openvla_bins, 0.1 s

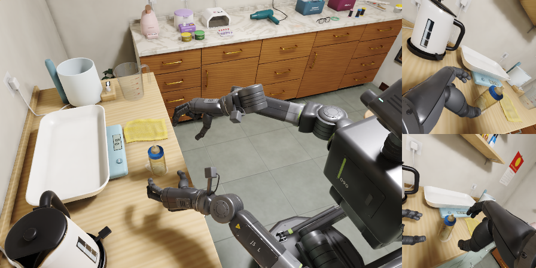R -43 -16 795, -49 68 54, -83 -56 -5, 66, tips 15 6 124, 24 87 125, 7 87 125, -10 40 66, -21 40 59. L -106 136 775, -38 -35 86, 91 -29 29, 76, tips 15 -2 125, 24 -92 126, 6 -92 126, -10 -40 66, -22 -39 59. Camera 1618, 0 -71 -70

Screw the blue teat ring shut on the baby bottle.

done
